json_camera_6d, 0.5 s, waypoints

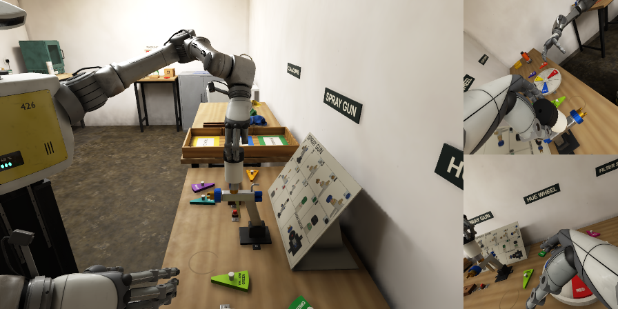R -163 219 491, 35 18 92, 94 0 -35, 104, tips 9 -10 133, 25 112 135, 7 113 135, -11 113 131. L 6 -10 749, 2 91 41, 5 -41 91, 53, tips 13 -16 134, 26 -85 135, 7 -86 135, -11 -46 60. Base. Camera 596, -1 -92 -40
{"right": {"position": [-0.163, 0.219, 0.491], "rotation": [0.063, -0.984, 0.167, 0.936, 0.001, -0.351], "gripper": 0.104, "thumb": [0.009, -0.010, 0.133], "index": [0.025, 0.112, 0.135], "middle": [0.007, 0.113, 0.135], "ring": [-0.011, 0.113, 0.131]}, "left": {"position": [0.006, -0.010, 0.749], "rotation": [-0.998, -0.005, 0.055, 0.052, -0.405, 0.913], "gripper": 0.053, "thumb": [0.013, -0.016, 0.134], "index": [0.026, -0.085, 0.135], "middle": [0.007, -0.086, 0.135], "ring": [-0.011, -0.046, 0.060]}, "base": [0.000, 0.000, 0.000]}

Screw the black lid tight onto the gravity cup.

{"right": {"position": [-0.163, 0.219, 0.491], "rotation": [0.064, -0.984, 0.167, 0.936, 0.001, -0.351], "gripper": 0.104, "thumb": [0.009, -0.010, 0.133], "index": [0.025, 0.112, 0.135], "middle": [0.007, 0.113, 0.135], "ring": [-0.011, 0.113, 0.131]}, "left": {"position": [0.005, -0.009, 0.747], "rotation": [-0.452, -0.353, 0.819, 0.892, -0.190, 0.410], "gripper": 0.039, "thumb": [0.013, -0.034, 0.131], "index": [0.025, -0.077, 0.135], "middle": [0.007, -0.076, 0.133], "ring": [-0.011, -0.046, 0.060]}, "base": [0.000, 0.000, 0.000]}
